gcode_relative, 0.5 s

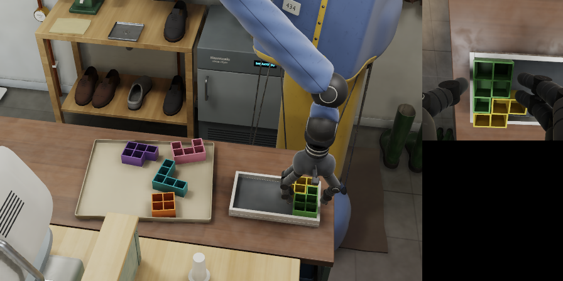R 642 269 78, 0 -1 -100, 39 -92 1, 73, tips 0 -48 177, 15 47 178, -15 47 178. Base. Camera 1671 592 1266, -62 -39 -68, -53 85 1

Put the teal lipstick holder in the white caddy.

G91 G1 X2.4 Y-8.8 Z11.1 A3.0 B-3.9 C-0.1 S51.8
M100 (thumb) 0.0 11.5 -0.1
M100 (index) 0.0 -12.1 0.0
M100 (middle) 0.0 -12.1 -0.1
